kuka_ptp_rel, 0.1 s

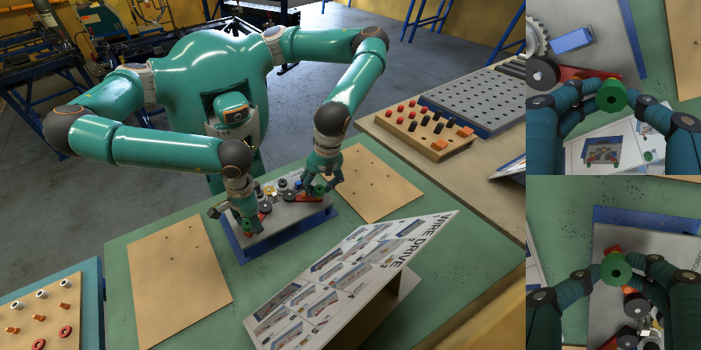R joints 103 49 -90 91 104 -78 -130, 487 -114 111, -1 0 -100, -98 -18 1, 22, tips 0 -19 145, 12 21 146, -12 19 146. L joints 100 49 -85 91 -80 81 129, 486 111 111, 0 0 -100, 39 92 0, 22, tips 0 20 145, 12 -19 146, -12 -19 146. Torso joints 485. Base. Camera 809 -193 650, -62 26 -74, 46 89 -7

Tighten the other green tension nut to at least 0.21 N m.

R: PTP_REL {A1 0.91, A2 -0.02, A3 -1.48, A4 -0.16, A5 1.00, A6 0.96, A7 11.94}
R: GRIP(7.1)
R: SET_thumb({thumb_x 0.0, thumb_y 2.4, thumb_z -2.0})
R: SET_index({index_x 0.0, index_y -1.6, index_z -1.5})
R: SET_middle({middle_x 0.0, middle_y -2.1, middle_z -1.5})
L: PTP_REL {A1 -0.54, A2 -0.12, A3 0.71, A4 -0.24, A5 -0.31, A6 0.46, A7 -12.51}
L: GRIP(7.1)
